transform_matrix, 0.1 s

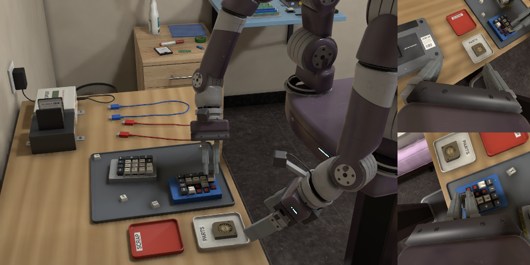R 379 -65 69, 13 53 -84, 96 -27 -3, 14. L 367 219 138, 49 -47 -73, -72 -70 -3, 94. Base. Camera 716 924 791, -25 -82 -51, -95 30 0
right matrix: 0.244 0.961 0.128 0.379 0.804 -0.274 0.528 -0.065 0.543 -0.026 -0.839 0.069; gripper: 0.014
left matrix: 0.495 -0.716 0.493 0.367 -0.541 -0.697 -0.471 0.219 0.680 -0.034 -0.732 0.138; gripper: 0.094
base: 0.000 0.000 0.000

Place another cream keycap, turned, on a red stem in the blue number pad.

right matrix: 0.110 0.991 0.081 0.378 0.796 -0.137 0.589 -0.053 0.595 -0.001 -0.804 0.066; gripper: 0.010
left matrix: 0.495 -0.716 0.492 0.367 -0.541 -0.697 -0.470 0.219 0.680 -0.033 -0.732 0.137
